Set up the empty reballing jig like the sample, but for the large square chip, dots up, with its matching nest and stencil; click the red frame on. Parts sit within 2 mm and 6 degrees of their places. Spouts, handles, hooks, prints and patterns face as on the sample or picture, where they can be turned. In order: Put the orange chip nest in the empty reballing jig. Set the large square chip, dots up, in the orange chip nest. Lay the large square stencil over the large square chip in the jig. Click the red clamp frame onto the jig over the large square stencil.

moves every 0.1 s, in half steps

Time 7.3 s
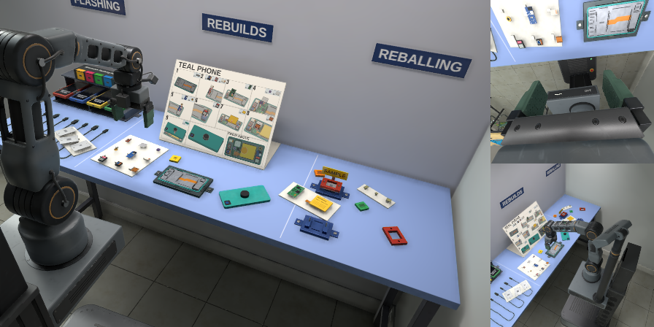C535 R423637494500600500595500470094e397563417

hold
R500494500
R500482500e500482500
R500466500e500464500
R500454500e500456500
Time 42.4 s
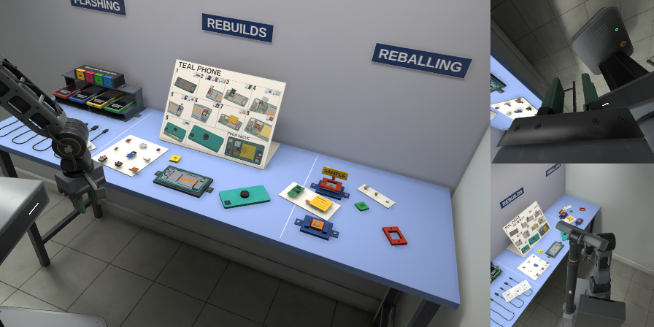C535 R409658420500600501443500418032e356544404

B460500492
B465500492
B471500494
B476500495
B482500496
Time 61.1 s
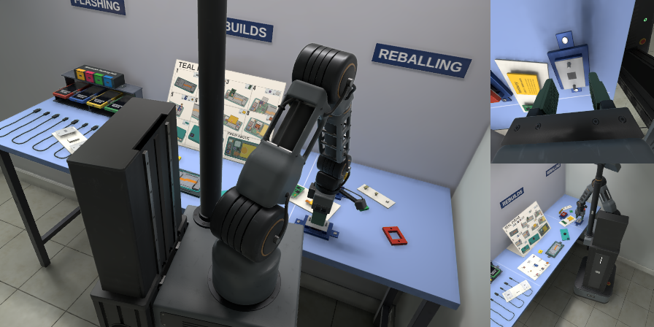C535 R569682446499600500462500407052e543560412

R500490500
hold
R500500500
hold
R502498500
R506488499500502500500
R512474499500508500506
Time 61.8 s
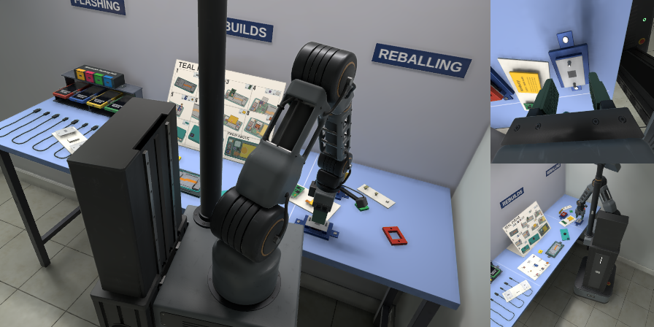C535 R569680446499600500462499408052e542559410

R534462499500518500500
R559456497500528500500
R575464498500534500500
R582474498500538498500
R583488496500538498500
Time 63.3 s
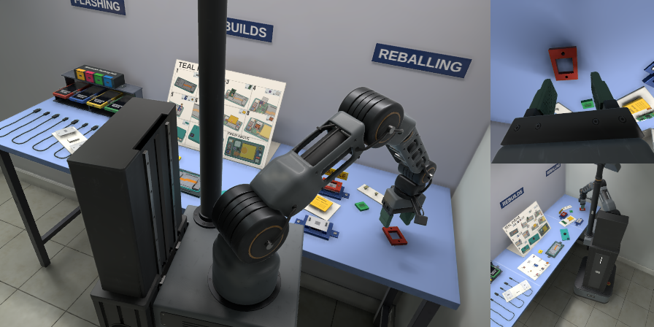C535 R625683443500600500402500479058e569581407

R518534500502512498500
R504518499
hold
R500500500500500500500
hold
hold
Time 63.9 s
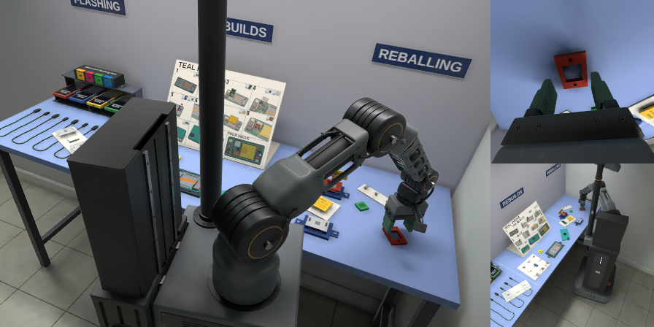C535 R628687443500600500401500485058e571585408

R499508496500502500500
R498518490
R497526488500502500500
R498526490500504500500
R499522494
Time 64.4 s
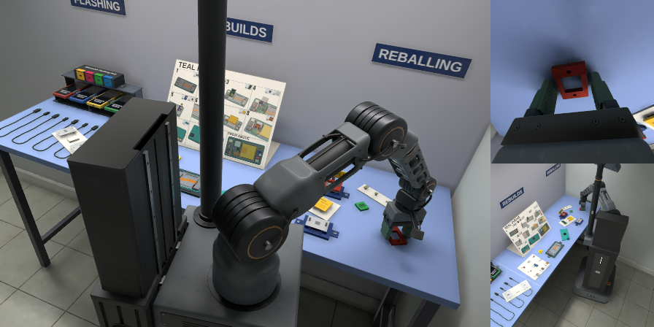C535 R627693441500600500401500487058e572587408

R500516498
R500508500
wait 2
R500500500500500500460
R500500500500500500460
R500500500500500500460
hold
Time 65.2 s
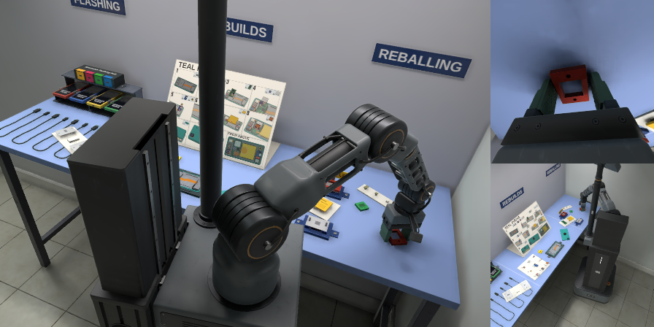C535 R627695441500600500401500487056e573588408

R500500500500500500460
R500500500500500500460
R500500500500500500490
R500500500500500500490
R500496500500500500490
R500490500
R500480500
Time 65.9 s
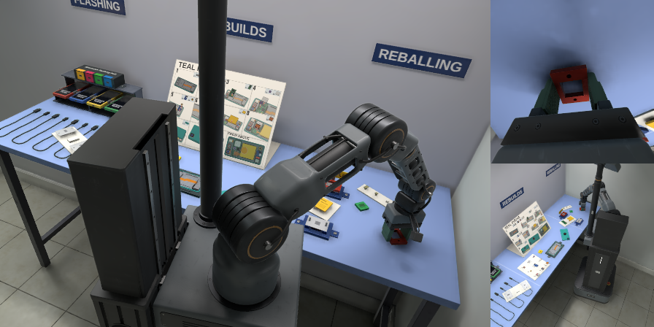C535 R627694441500600500401500487048e573588408

R500468500
R500466500
R500476498
R500486500
hold
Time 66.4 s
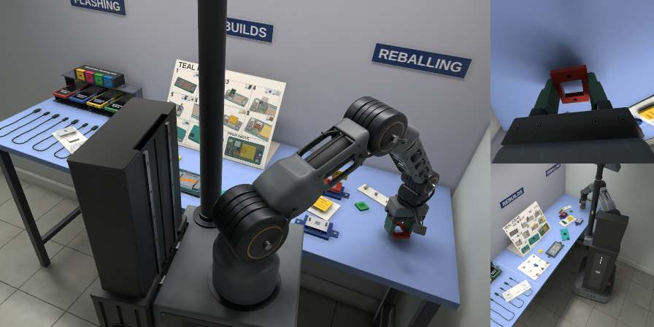C535 R627687441500600500401500487048e571583407

hold
hold
R498490498500496500500
R492476500500492500500
R474462502500484500500
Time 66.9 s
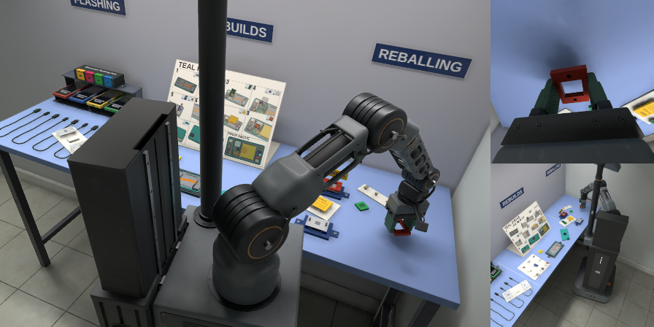C535 R626684441500600500401500483048e570581407

R454454504500476502500
R440452505500470502500
R433460505500466500500
R431470505500464500500
R431478505500466502500
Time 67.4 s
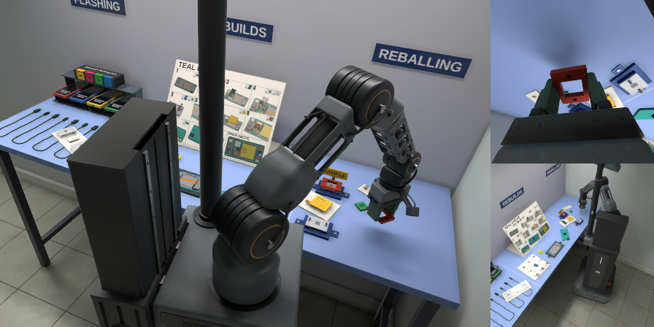C535 R609673443500600501411501455048e559568405

R431484505500466502500
R433490505498464500500
R435494504498464500500
R433498505500466502500
R431502505500466502500
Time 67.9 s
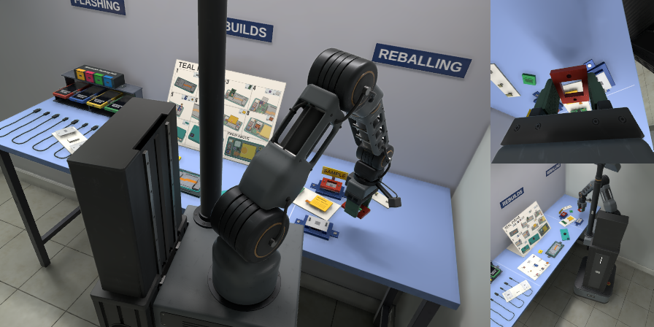C535 R591672444499600500430500428048e549560405

R429508505500464500500
R428516506500464500500
R428524506500466502500
R433536505500470502500
R446542504500474500500
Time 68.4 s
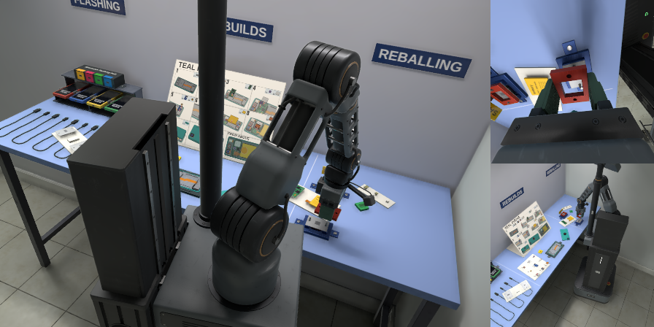C535 R572678446499600500456500410048e543558408

R466538501500480500500
R484528500500488502500
R496514499
R500504500
hold
hold
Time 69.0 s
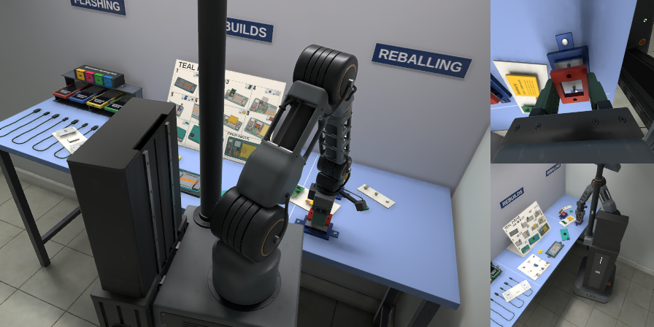C535 R569684446499600500463499407048e543561412

R500508502502500498500
R498518502
R498522500
R500522500
R500522500
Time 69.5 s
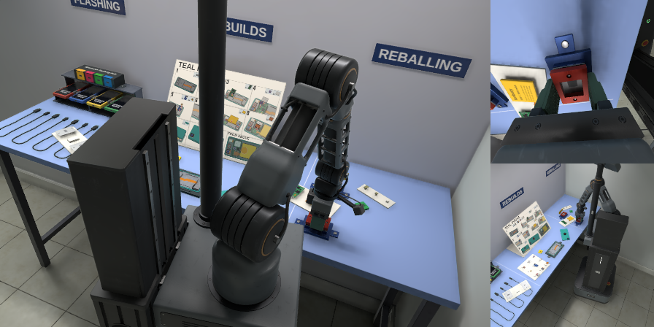C535 R569689446500600500463500407048e545563414

R500522500
R500522500
R500528500
R500530500
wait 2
R500522500
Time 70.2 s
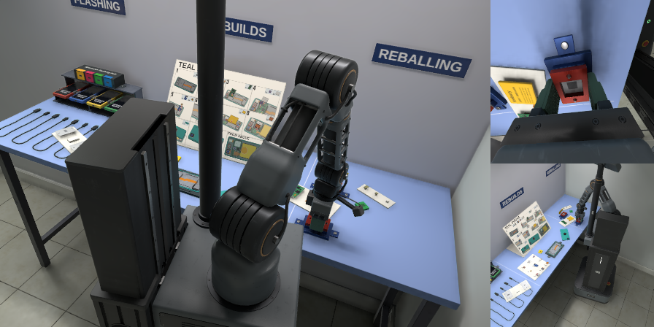C535 R569689446500600500463500407048e545564415

R500514500
R500504500
R500498500
R500496500
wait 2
R500498500
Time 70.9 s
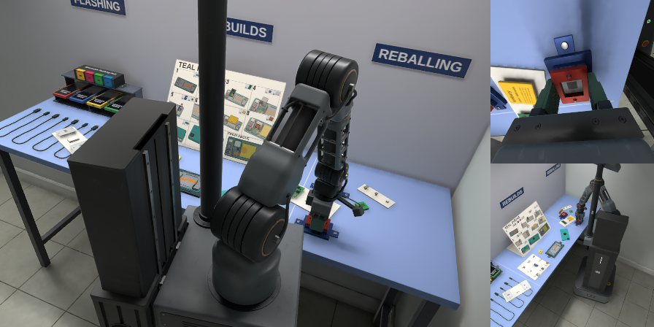C535 R569689446500600500463500407048e545564415

R500498500500500500511
hold
hold
R500500500
R500500500
R500490500
